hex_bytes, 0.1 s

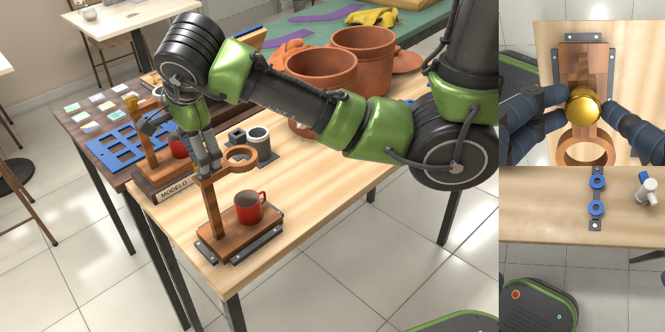R 510 455 838, -36 87 34, 69 0 73, 126, tips 0 -75 146, 12 74 147, -12 74 147. L -133 409 527, 1 100 -1, -54 1 84, 25, tips 0 23 144, 12 -19 146, -12 -18 146. Camera 628, -7 63 78, 99 12 0

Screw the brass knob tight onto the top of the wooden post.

8008008008008008000008008008008008008008008008007FE7FF7F48017FF776D00800800800800800800800800800
